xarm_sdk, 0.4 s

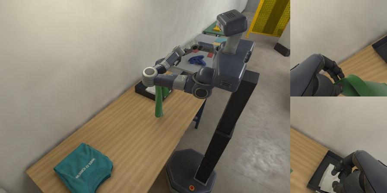R 454 -255 1274, 6 18 -98, 100 0 6, 10, tips 13 35 122, 26 59 127, 5 60 126, -10 40 64, -21 39 58. L 464 -1 1327, 9 0 -100, -99 -7 -9, 4, tips 13 -40 122, 23 -60 125, 6 -57 125, -10 -43 56, -22 -42 51. Base. Camera -59 973 1987, 43 -63 -64, -83 -56 0
right.set_servo_cartesian([454.5, -254.5, 1273.8, 176.7, -10.2, 90.7])
right.set_gripper_position(86)
right.move_thumb(13.5, 34.5, 122.3)
right.move_index(26.2, 58.5, 126.7)
right.move_middle(4.9, 59.9, 125.6)
right.move_ring(-9.9, 39.7, 64.1)
right.move_little(-21.0, 38.6, 57.8)
left.set_servo_cartesian([463.9, -0.5, 1327.1, -175.0, -0.1, -86.1])
left.set_gripper_position(32)
left.move_thumb(13.2, -40.2, 122.1)
left.move_index(23.3, -60.1, 125.1)
left.move_middle(5.9, -57.5, 124.7)
left.move_ring(-10.0, -42.5, 55.9)
left.move_little(-21.7, -41.6, 51.1)
base.move(0.0, 0.0, 0.0)

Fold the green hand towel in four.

right.set_servo_cartesian([449.4, -207.0, 1214.9, 178.9, -22.4, 90.4])
right.set_gripper_position(223)
right.move_thumb(14.2, 26.2, 123.7)
right.move_index(24.1, 66.5, 125.9)
right.move_middle(5.9, 66.8, 125.8)
right.move_ring(-9.9, 39.7, 65.8)
right.move_little(-20.8, 38.6, 58.3)
left.set_servo_cartesian([473.1, 53.8, 1327.3, -175.1, 0.0, -81.8])
left.set_gripper_position(0)
left.move_thumb(16.9, -51.2, 118.1)
left.move_index(21.9, -52.4, 122.3)
left.move_middle(5.6, -50.5, 121.5)
left.move_ring(-10.2, -42.5, 55.9)
left.move_little(-21.0, -40.8, 51.9)
base.move(0.0, -0.2, 0.0)
